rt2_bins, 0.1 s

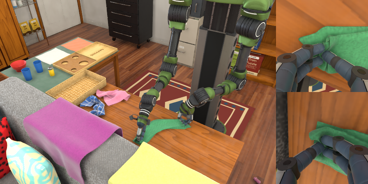R 702 -110 23, 40 7 -91, -87 -27 -41, 0, tips 0 -5 147, 12 8 147, -12 7 147. L 422 53 23, 0 0 -100, 45 -89 0, 0, tips 0 8 145, 12 -4 147, -12 -4 146. Base. Camera 1435 430 1065, -64 -47 -61, -58 81 -2

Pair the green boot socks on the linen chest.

0 128 128 128 128 128 128 255 128 125 129 128 130 129 128 130 129 129 128 128 128 128 128 255 128 131 129 128 126 129 128 126 129 128 128 128
